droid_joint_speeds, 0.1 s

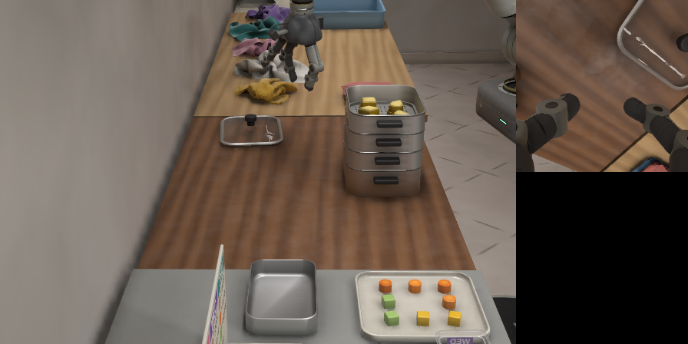R joints -5 33 -46 97 3 66 2, 545 -297 195, -1 -11 -99, 41 -91 10, 46, tips 0 -35 176, 30 123 159, 0 33 178, -30 124 157. Torso joints 716. Base. Camera 972 1703 788, -14 -91 -39, -99 16 -2

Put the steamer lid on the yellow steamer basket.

[0.53, 0.67, 0.23, -0.82, 0.19, 0.24, -0.18, 0.70, 0.000, 0.000, 0.000, 0.000, 0.000, 0.000, 0.000, 0.000, 0.000, 0.000, 0.000, 0.000, 0.000, 0.000, 0.000, 0.00]
